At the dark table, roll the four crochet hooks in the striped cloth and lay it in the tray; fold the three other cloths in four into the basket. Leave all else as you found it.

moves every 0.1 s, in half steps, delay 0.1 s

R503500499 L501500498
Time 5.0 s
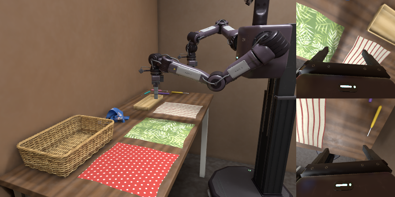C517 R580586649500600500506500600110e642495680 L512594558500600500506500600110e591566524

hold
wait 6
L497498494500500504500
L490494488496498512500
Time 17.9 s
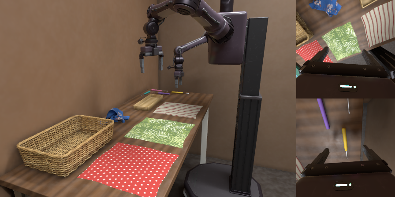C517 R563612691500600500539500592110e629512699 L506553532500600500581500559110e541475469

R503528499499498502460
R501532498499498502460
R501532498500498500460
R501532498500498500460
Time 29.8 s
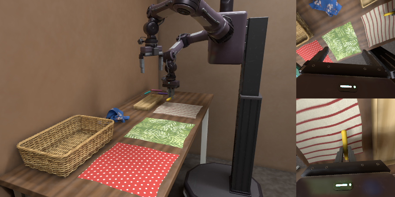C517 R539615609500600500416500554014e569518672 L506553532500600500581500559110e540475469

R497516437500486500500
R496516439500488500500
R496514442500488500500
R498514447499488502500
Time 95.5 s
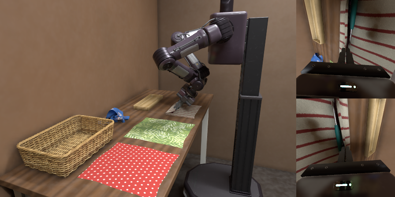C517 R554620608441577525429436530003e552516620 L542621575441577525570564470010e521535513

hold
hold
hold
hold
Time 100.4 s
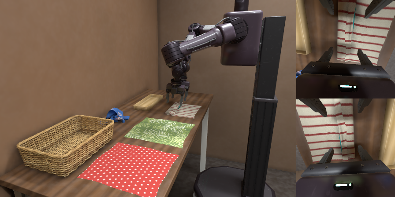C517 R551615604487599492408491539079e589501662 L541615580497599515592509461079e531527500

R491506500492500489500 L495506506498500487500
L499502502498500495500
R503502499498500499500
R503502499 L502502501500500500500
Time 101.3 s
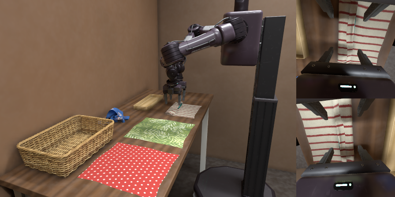C517 R549616604494599487408500539079e588502661 L539616582505599513592500461079e530527502

R503520499 L504520497e502500505
R503524499500500500497e497520496 L504524497500500500497
R503526499e499526497 L503526499
R502526501 L503528499
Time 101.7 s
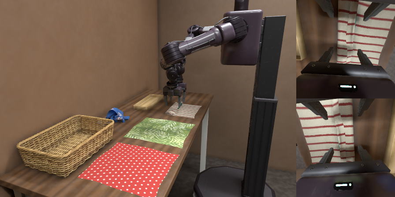C517 R549619604495599487408500539079e588505661 L539619581505599513592500461079e531528503

R502522501 L502524501
R503520499 L501520498
R501516498 L503514499
R501514498e499516497 L503514499
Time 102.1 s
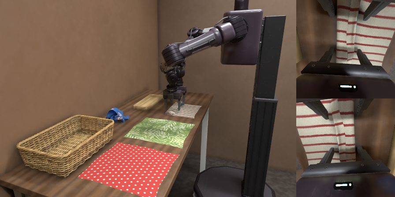C517 R549624604494599487408500539076e588509660 L539624581505599513592500461076e532530503

R503512499e504520502 L502510501
Re505518503 L500506500
R502502501
hold
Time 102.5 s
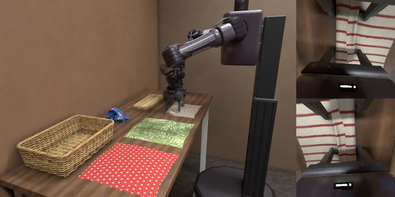C517 R549626604494599487408500539076e588512660 L539626581505599513592500461076e532531504

L503502499
hold
R500502500500500500497 L502502501500500500497
L500500500500500500496
R497502501 L497500501
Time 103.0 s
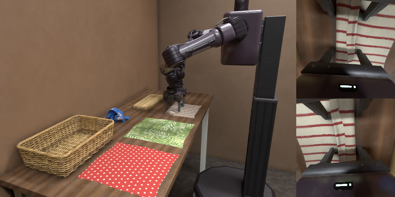C517 R549627604494599487408500539076e588512661 L539627581506599513592500461076e532531504

R497500501500500500497 L496500500
R497500501 L496502503500500500497
R495502502502500501497 L496502503
R495502502 L497500501500500500497
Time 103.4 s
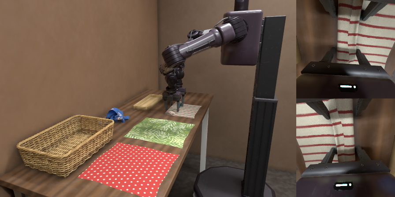C517 R548626605495599487408500539067e588512660 L538627582506599513592500461069e532531504

R497500501500500500497 L496500500
R497500501 L497502501500500500497
R497502501500500500497 L497502501
L497502501500500500497
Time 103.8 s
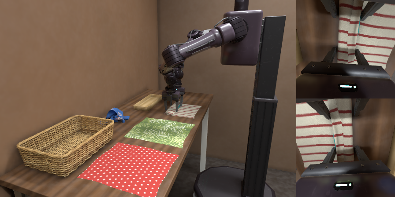C517 R547626605495599487408500539061e588512660 L537627582506599513592500461063e532531505

R500500500500500500497
R499500502 L499500502500500500497
R496502503500500500497
R497502501 L499500502499500502497
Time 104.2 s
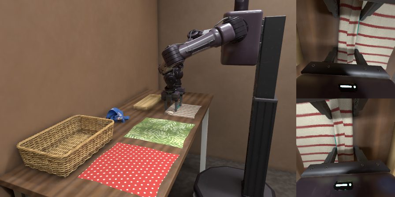C517 R546626606495599487408500539055e588512660 L536626583506599513592499461057e532531505

R500500500500500500497
R500500500 L500502500500500500497
R500502500500500500497
L500502500502500501497
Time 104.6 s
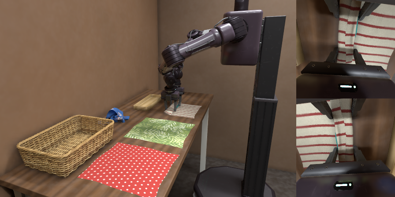C517 R546626606495599487408500539049e588512660 L536626583506599512592500461051e532531506

R501500498500500500497
L503502499500500500497
R500500500499500502497
R502502501 L501500498500500500497
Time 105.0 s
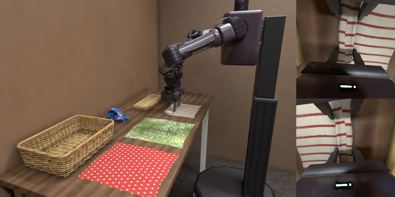C517 R546626606495599487408500539043e588512659 L536627583505599513592500461045e532531505

R503502499500500500497
R503502499 L501500498500500500497
R503502499500500500497
L502502501500500500497
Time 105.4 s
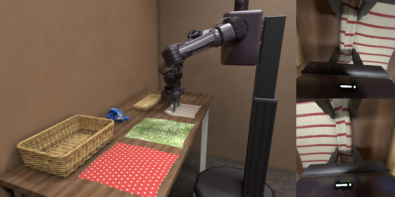C517 R546627606495599487408500539037e588512660 L536626583505599513592500461039e532531505

R503500499502500501497
hold
R500502500500500500500
R500502500
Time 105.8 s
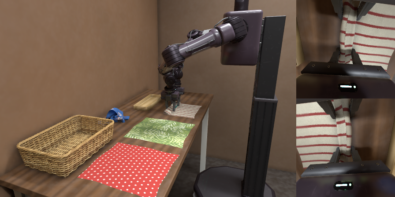C517 R546627606494599487408500539034e588512660 L536627583505599513592500461036e532531505

hold
hold
hold
R500500500500500500497 L500500500500500500497
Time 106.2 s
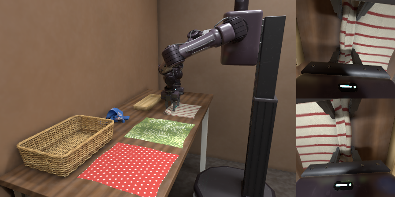C517 R546627606495599487408500539034e588512660 L536627583506599513592500461036e532531505

hold
R499502502 L498502499
hold
R500502500500500500497 L500502500500500500497
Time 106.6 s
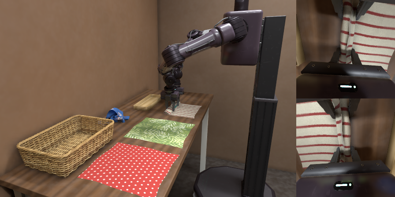C517 R545627606495599487408500539031e588512660 L535627583506599513592500461033e532531505

hold
R501502498500500500497 L502500501500500500497
hold
hold
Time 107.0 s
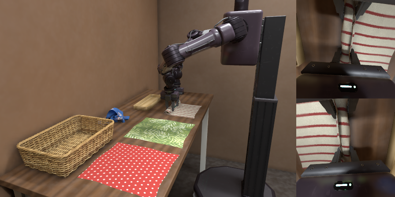C517 R545627606495599487408500539026e588512659 L535627583506599513592500461028e532531506

R502500501
hold
hold
R500502500500500500503
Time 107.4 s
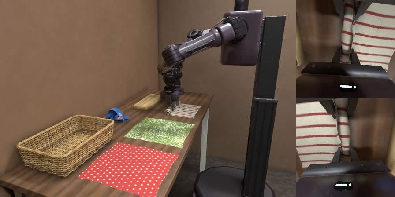C517 R545627606495599487408500539026e588512659 L535627583506599513592500461028e532531506

hold
hold
hold
R503500499500500500497
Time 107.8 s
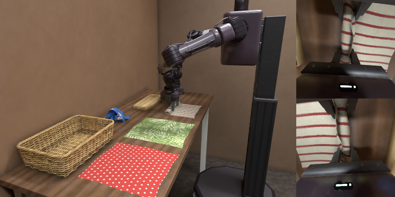C517 R545627606495599487408500539029e588512659 L535627583506599513592500461027e532531506

hold
hold
R501502498502500501509
hold
